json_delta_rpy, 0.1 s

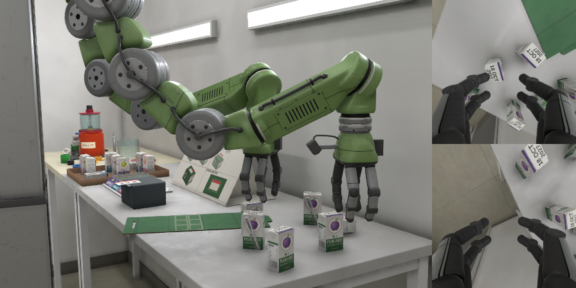R 499 -417 138, 0 0 -100, 27 96 0, 50, tips 18 -33 147, 18 32 147, -18 33 146, -18 -32 147. L 413 -176 128, 0 1 -100, 73 69 1, 50, tips 18 33 146, 18 -33 147, -18 -33 147, -18 33 147. Base. Camera -37 -1200 387, 31 94 -13, 95 -32 -2

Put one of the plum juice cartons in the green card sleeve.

{"left": {"position": {"x": -7.7, "y": -2.0, "z": -2.0}, "rotation": {"roll": -0.3, "pitch": 0.4, "yaw": 4.4}}}
